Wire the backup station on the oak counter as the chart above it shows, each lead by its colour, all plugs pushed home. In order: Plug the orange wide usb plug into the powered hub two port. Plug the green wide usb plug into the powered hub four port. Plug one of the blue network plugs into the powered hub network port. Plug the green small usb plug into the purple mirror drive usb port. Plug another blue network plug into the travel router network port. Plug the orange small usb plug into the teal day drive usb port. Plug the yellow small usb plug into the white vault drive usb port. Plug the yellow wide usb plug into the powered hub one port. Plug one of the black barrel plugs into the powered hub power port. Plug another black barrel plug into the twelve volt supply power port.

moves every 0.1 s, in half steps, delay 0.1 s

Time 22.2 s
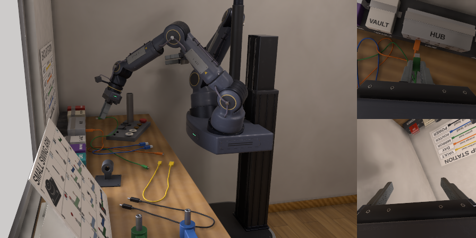C515 R480553756401514493502466406110e562498701 L411608653459590484465501594016e496512632

L470552550501520501500
L466538520
L465522499
L469510492501502501500
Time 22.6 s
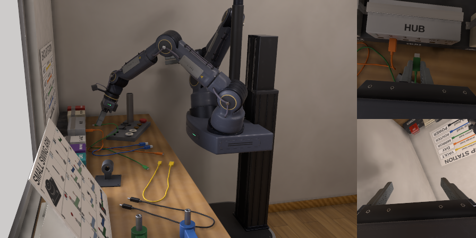C515 R480553756401514493502466406110e562498701 L403619661458590489476500597016e487523636

L475502492
L489498494500500500500
hold
L501498499
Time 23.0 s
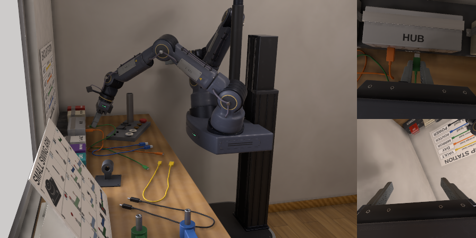C515 R480553756401514493502466406110e562498702 L400619660457590490477500597016e485526635

hold
hold
L497498497
L493498496
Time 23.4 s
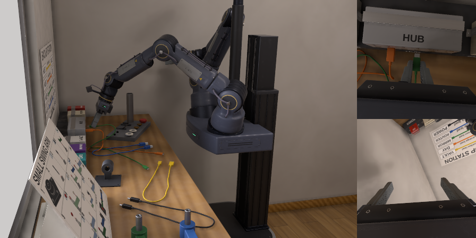C515 R480553756401514493502466406110e562498702 L399619660457590490477500597016e485526635

L493498496
L494498497
L497498500
L497500500
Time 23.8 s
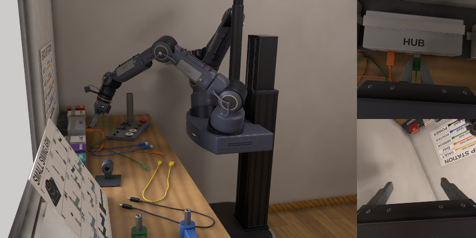C515 R480553756401514493502466406110e562498702 L398619659458590490477500597016e483528635

L496498499
L496498499
L496498499
hold
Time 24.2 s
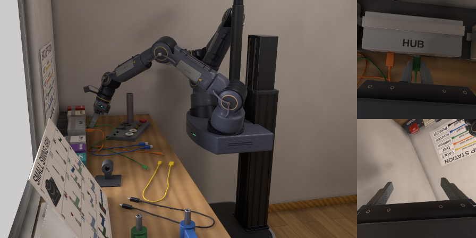C515 R480553756401514493502466406110e562498702 L397619659458590490477500597016e483528635

L497498497500500503500
hold
hold
L494498497
L490498496
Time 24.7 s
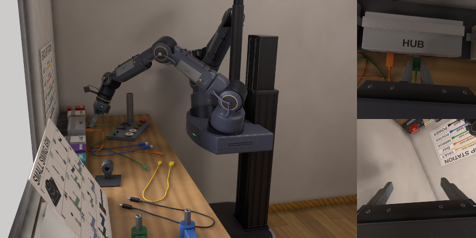C515 R480553756401514493502466406110e562498702 L397619659458590490477500597016e483528635

L487498496500500503500
L484498496499500504500
L482498493
L479498493500500506500
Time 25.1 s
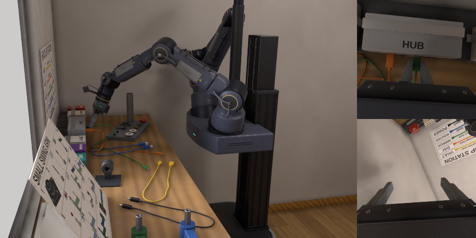C515 R481553756401514493502466406110e562498702 L396619659458590489477501597016e482530635

L484498496500500506500
L487498496
L494498497500500503500
L503498500e500496492
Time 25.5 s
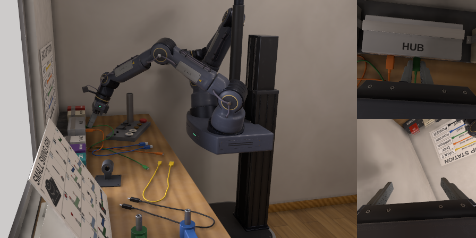C515 R481553756401514493502466406110e562498702 L395619659457590489477501597016e482530635

L504498499501500501500e501496493
Le501498499
hold
hold
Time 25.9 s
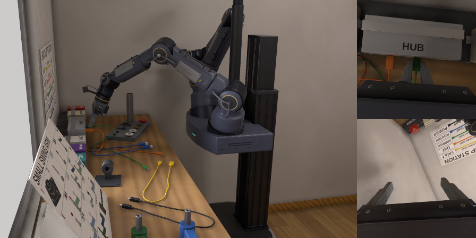C515 R480553756401514493502466406110e562498701 L395619659457590490477500597016e482529634

L503498500500500500510
L503498500500500500504
hold
hold
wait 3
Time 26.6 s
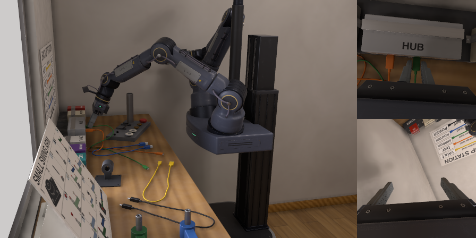C515 R480553756401514493502466406110e562498702 L396619659457590490477500597020e482529634

hold
L508484500
L518466501500502500509
L527446501500510500500
L537442497499520499500
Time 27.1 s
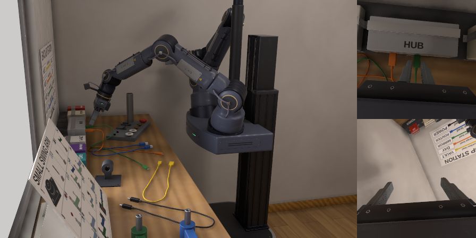C515 R480553756401514493502466406110e562498702 L398615659457590490478500598020e484526634

L548458486500538497500
L556482474501554496500
L554494472501562496500
L548498474499564496500
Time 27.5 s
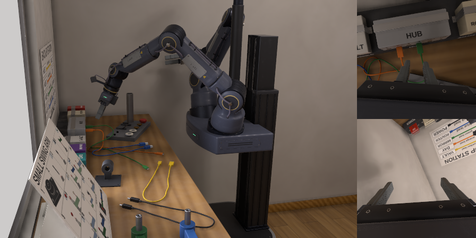C515 R480553755401514493502466406110e562498702 L410607655459591507517500599029e493516616

L545500477499562496500
L547498476499564496500
L547498476499566496500
L545498477499566496500
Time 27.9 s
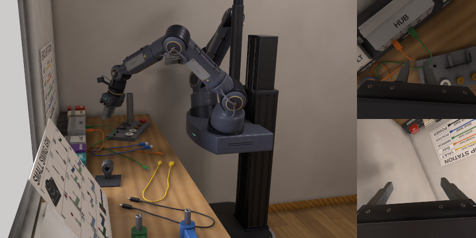C515 R480553755401514493502466406110e562498702 L418607651467592522556500583029e495517602

L544500479497564497500e507530434
L547500479497564497500e507532439
L545500477496564499500
L545500477496566499500
